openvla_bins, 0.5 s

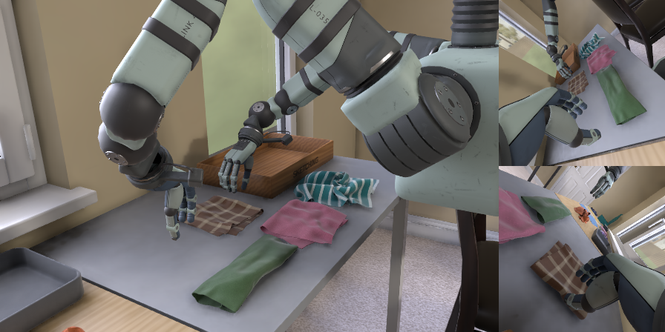R -27 51 1157, -9 98 18, -56 10 -82, 33, tips 12 17 104, 18 62 105, 3 62 105, -10 63 102. L -106 90 731, 6 93 37, -23 38 -90, 40, tips 13 -14 105, 18 -66 106, 3 -66 105, -10 -66 102. Base. Camera 1223, -4 -94 -33

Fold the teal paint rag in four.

133 92 114 142 130 118 120 128 128 128 128 128 128 128 128 128 128 128 128 128 128 128 128 128 128 126 128 128 128 128 128 128 128 128 128 128 128 128 128 128 128
